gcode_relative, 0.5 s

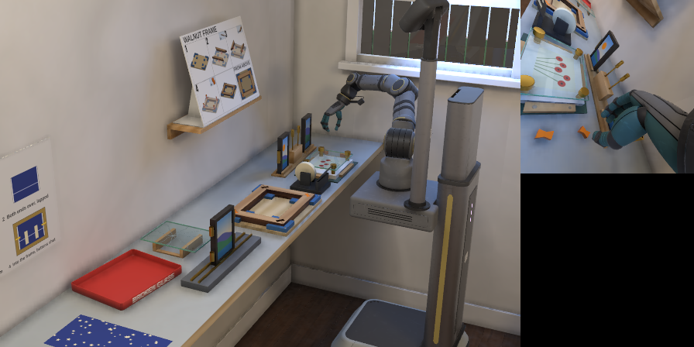R 439 -311 114, 0 1 -100, 70 72 0, 26, tips 12 20 104, 18 59 105, 4 59 105. Base. Camera -647 2527 1102, 42 -83 -37, -89 -45 0

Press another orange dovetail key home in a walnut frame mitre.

G91 G1 X17.0 Y2.7 Z-33.4 A-0.3 B-0.1 C0.5 S26.0
